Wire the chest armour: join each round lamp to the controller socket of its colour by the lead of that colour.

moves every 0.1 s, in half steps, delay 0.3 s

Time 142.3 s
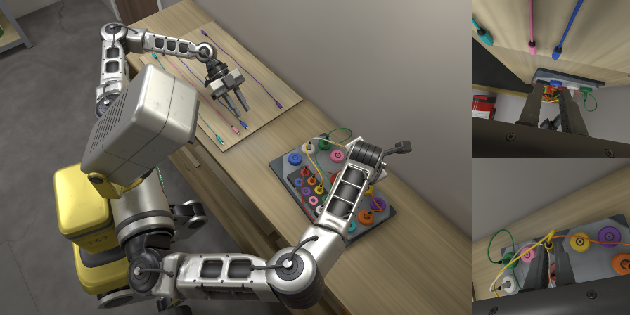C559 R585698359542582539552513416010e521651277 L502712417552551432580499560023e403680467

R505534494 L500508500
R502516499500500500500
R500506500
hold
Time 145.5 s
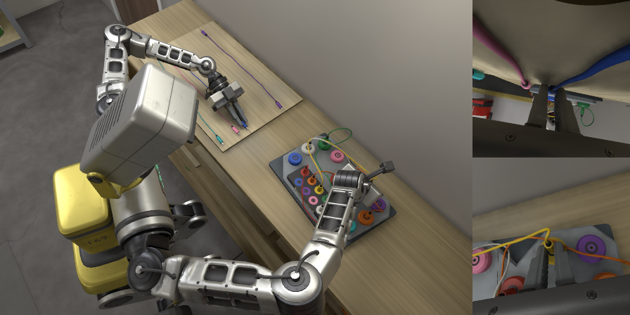C559 R589716355552577536557500418010e524658275 L502725416553550432579500561010e404681467

hold
hold
hold
hold
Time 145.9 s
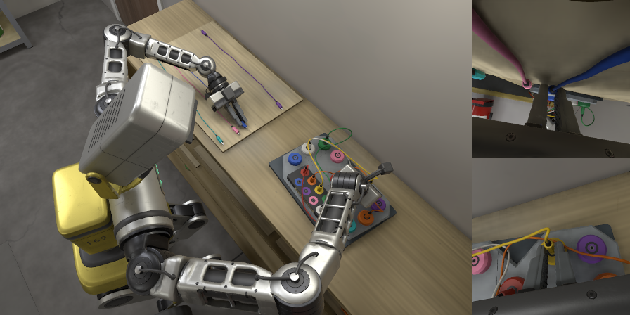C559 R589716355553576537557500418011e524659274 L502725416553550432579500561010e404681467

hold
hold
L507502502
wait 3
R499544498
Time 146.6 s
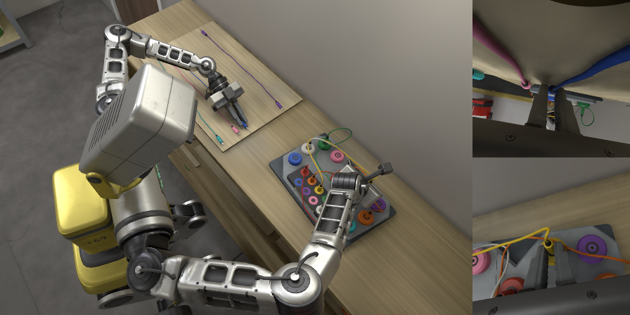C559 R589716355553576537557500418010e524659274 L502725416553550432579500561010e404681467

R500548500
hold
hold
R498546499
hold
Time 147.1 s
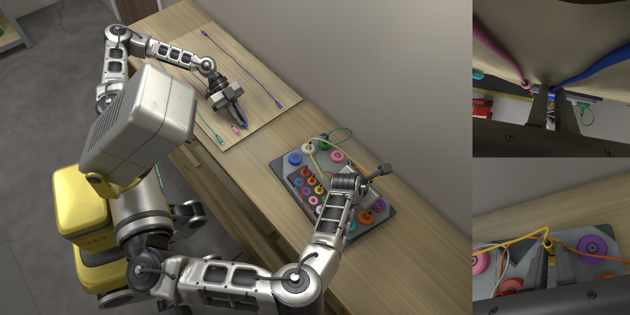C559 R589717355554576537557500418011e524659274 L502725416553550432579499561010e404681467

hold
R500538500 L502502501
R500536500496500507510
R500522500496500507508
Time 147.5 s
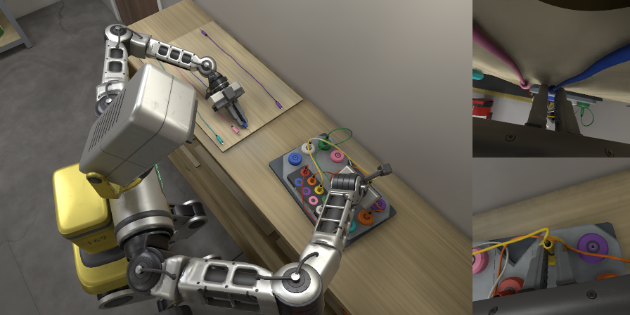C559 R589718355553576536557500418011e524659275 L502725416553550432579500561010e404681467

R505506494
R508488498e498490509
R511470503e497484509
R511458507
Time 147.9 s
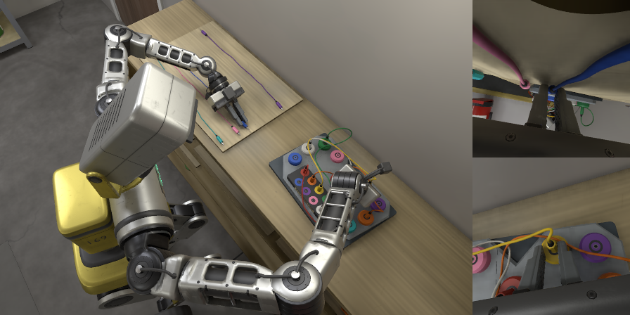C559 R588718356551578536557500418018e524659275 L503725417553550432579500561010e404681467

R509464508
R506480505
hold
hold
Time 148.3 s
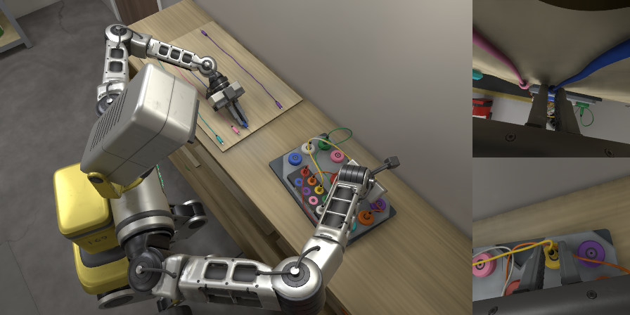C559 R590711356550579535557500418019e524657277 L503725417553550432579500561010e404681467

R500500500500500500481
hold
hold
hold
hold
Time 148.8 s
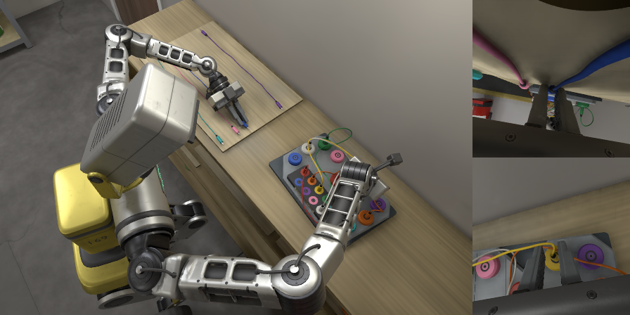C559 R591710357550579535557500418006e524656277 L503725417553550432579500561010e404681467

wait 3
R500508500
R500516500
R500524500500500500500
R500530500
R500538500
R500544500
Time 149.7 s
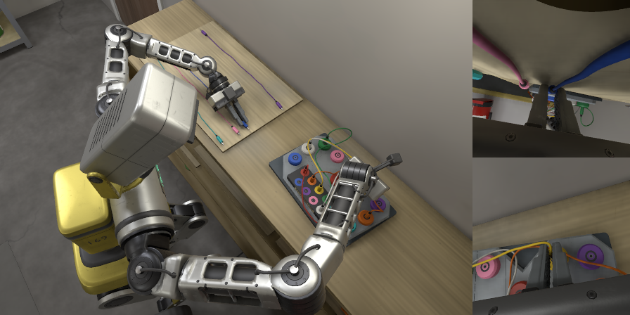C559 R591710357551578536557500418006e524657277 L503725417553550432579500561010e404681467

R499546498
hold
hold
hold
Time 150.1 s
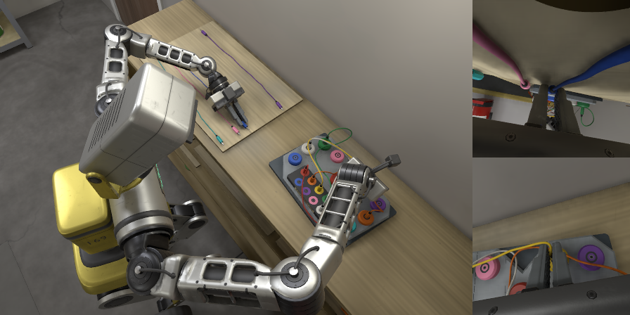C559 R591710357553577536557500418006e524657277 L502725417553550432579500561010e404681467

R500520500
R500504500
R500498500
L502502501500500500500
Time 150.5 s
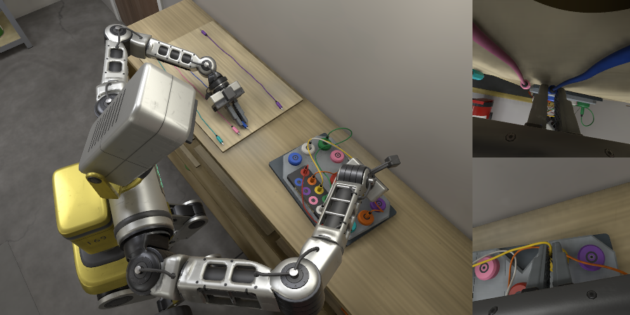C559 R591711357552577536557500418006e524657277 L502725417553550432579500561010e404681467

hold
hold
L500502500
hold
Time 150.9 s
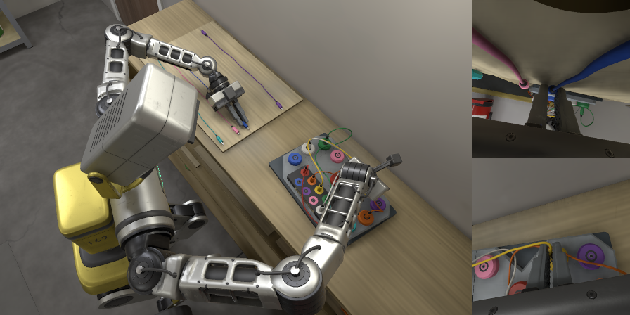C559 R591711357551579535557500418006e524657277 L503725417553550432579500561010e404681467

R500496500
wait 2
R500494500500500500513
hold
R500496500
hold
R498500499e496492499 L501492498
R492490494 L502476493502502499500
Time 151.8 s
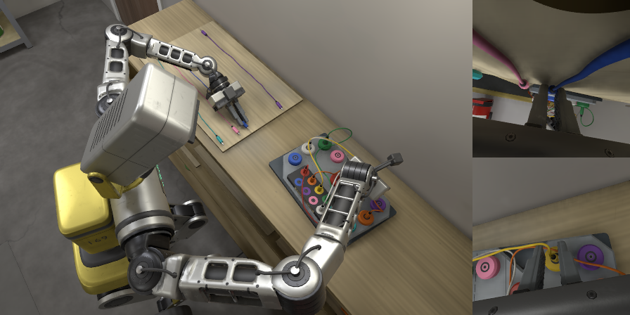C559 R591710357551579535557500418019e524657277 L503725417553550432579500561010e404681467

R485476492 L505462488510508497500
R481468485e497492490 L507460481521516494500e521480502
R481460485501504504500e489478483 L511464474531524491500
R485452484503512512500 L514464469538530489500e545470503
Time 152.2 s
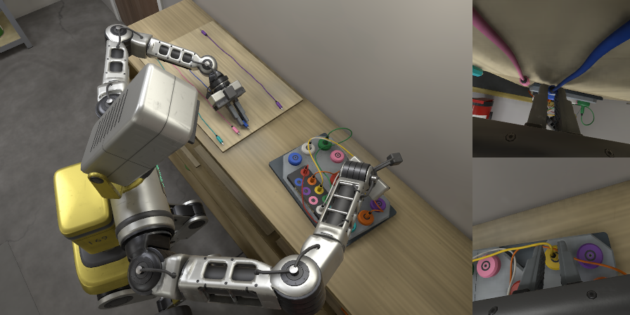C559 R590708356551579535557500418019e523655276 L503722416552551432580499560010e405681467

R495446489506518519505 L516468464542534488500e557474502
R510452497505520524500 L518472461542534488500e562472498
R520452503505520524500 L520474456542534488500e571458492
R520458504504518522500 L522474454542532488500
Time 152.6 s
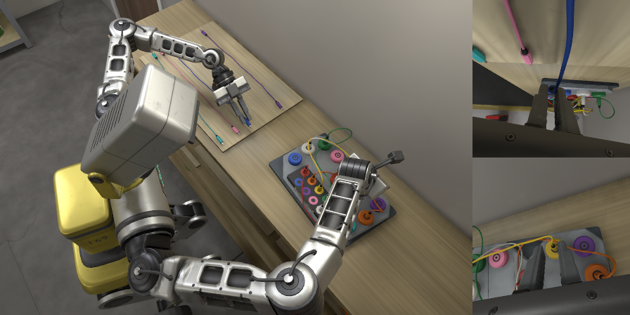C559 R586699353548581533552505415019e520651274 L506714410544564437589480542010e415675468

R518460503503514518500 L523474451542532488500
R514464504503510512500 L525476451542534488500
R511470503502506506500 L528478448542534488500
R506478500 L530478445542534488500
